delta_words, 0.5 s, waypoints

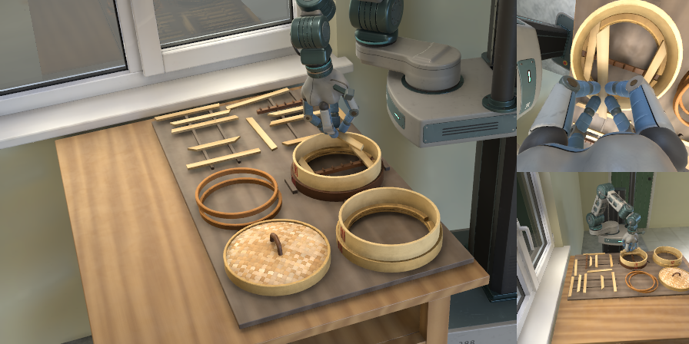R 105 919 1603, 18 98 9, -96 16 21, 17, tips 0 -19 156, 18 0 156, 0 18 156, -18 0 156. Base. Camera 1045, -4 54 84, 100 8 0

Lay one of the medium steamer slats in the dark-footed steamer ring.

R right 30 down 14 near 14 tipaway 2 cw 14 tipright 2 close 15t500502499i495500498m500494498r506500498 B500500500
